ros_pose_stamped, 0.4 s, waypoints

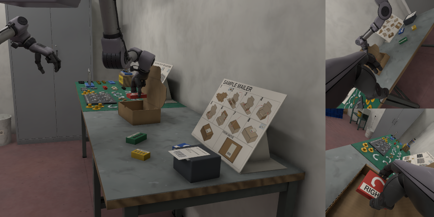R 543 -207 137, 0 0 -100, 81 59 0, 62, tips 15 8 124, 24 85 126, 5 86 125, -12 43 56, -28 40 51. L 316 173 270, 20 -14 -97, -16 97 -17, 52, tips 15 -13 124, 24 -80 126, 5 -81 125, -11 -40 67, -27 -37 59. Base. Camera -971 -627 420, 96 17 -23, 18 -98 3
right_pose: {position: {x: 0.5427, y: -0.2075, z: 0.1367}, orientation: {x: -0.452, y: -0.892, z: 0.001, w: 0.001}}
right_gripper: {position: 0.0621}
right_thumb: {thumb_x: 0.0152, thumb_y: 0.0084, thumb_z: 0.1243}
right_index: {index_x: 0.0240, index_y: 0.0854, index_z: 0.1256}
right_middle: {middle_x: 0.0050, middle_y: 0.0856, middle_z: 0.1253}
right_ring: {ring_x: -0.0118, ring_y: 0.0431, ring_z: 0.0559}
right_little: {little_x: -0.0278, little_y: 0.0402, little_z: 0.0505}
left_pose: {position: {x: 0.3163, y: 0.1732, z: 0.2696}, orientation: {x: -0.086, y: 0.989, z: -0.080, w: 0.093}}
left_gripper: {position: 0.0523}
left_thumb: {thumb_x: 0.0150, thumb_y: -0.0132, thumb_z: 0.1244}
left_index: {index_x: 0.0235, index_y: -0.0805, index_z: 0.1257}
left_middle: {middle_x: 0.0050, middle_y: -0.0806, middle_z: 0.1253}
left_ring: {ring_x: -0.0113, ring_y: -0.0397, ring_z: 0.0665}
left_little: {little_x: -0.0270, little_y: -0.0374, little_z: 0.0592}
base: {forward: 0.0000, left: 0.0000, turn_left: 0.000}

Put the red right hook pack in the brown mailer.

right_pose: {position: {x: 0.5554, y: -0.1986, z: 0.1258}, orientation: {x: -0.446, y: -0.895, z: 0.000, w: -0.002}}
right_gripper: {position: 0.0475}
right_thumb: {thumb_x: 0.0159, thumb_y: 0.0264, thumb_z: 0.1223}
right_index: {index_x: 0.0231, index_y: 0.0757, index_z: 0.1252}
right_middle: {middle_x: 0.0050, middle_y: 0.0777, middle_z: 0.1243}
right_ring: {ring_x: -0.0116, ring_y: 0.0427, ring_z: 0.0559}
right_little: {little_x: -0.0275, little_y: 0.0402, little_z: 0.0505}
left_pose: {position: {x: 0.3164, y: 0.1731, z: 0.2697}, orientation: {x: -0.086, y: 0.989, z: -0.081, w: 0.092}}
left_gripper: {position: 0.0520}
left_thumb: {thumb_x: 0.0151, thumb_y: -0.0132, thumb_z: 0.1244}
left_index: {index_x: 0.0237, index_y: -0.0806, index_z: 0.1257}
left_ring: {ring_x: -0.0113, ring_y: -0.0396, ring_z: 0.0667}
left_little: {little_x: -0.0272, little_y: -0.0381, little_z: 0.0590}
base: {forward: 0.0000, left: 0.0001, turn_left: 0.000}
